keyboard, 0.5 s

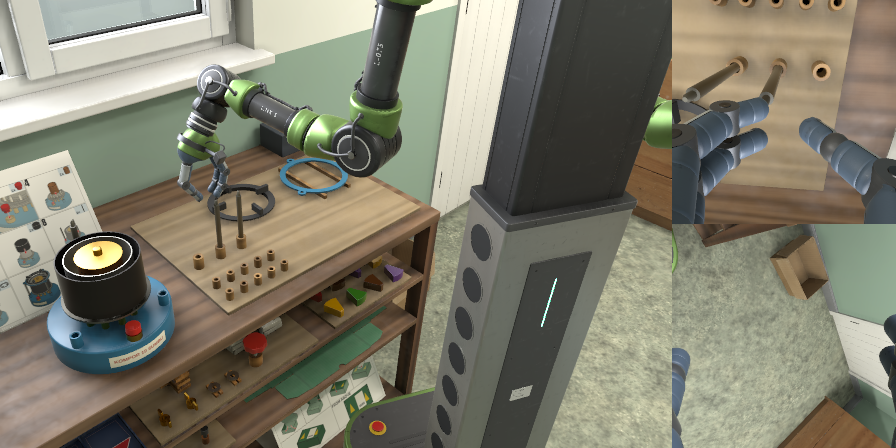R 477 683 1254, -20 84 51, -32 -55 78, 126, tips 0 -75 146, 12 74 147, -12 74 147. L -258 718 1148, 5 100 2, -76 5 -65, 20, tips 0 19 145, 12 -19 147, -12 -18 146. Base. Camera 909, 2 57 82, 100 -3 0

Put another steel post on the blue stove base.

L> d6 f25 w4 e1
